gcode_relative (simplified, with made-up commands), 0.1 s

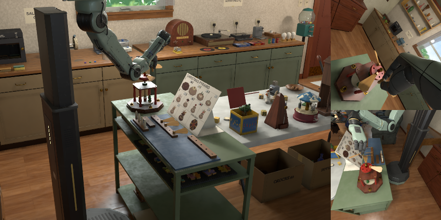R 605 366 1114, 24 13 -96, -30 95 5, 0, tips 19 42 148, 22 67 150, 8 54 76, -13 51 68. Base. Camera -529 -1707 1772, 47 79 -38, 86 -51 1

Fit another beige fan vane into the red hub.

G91 G1 X1.8 Y22.1 Z-3.6 A0.0 B-0.1 C1.8 S0.5
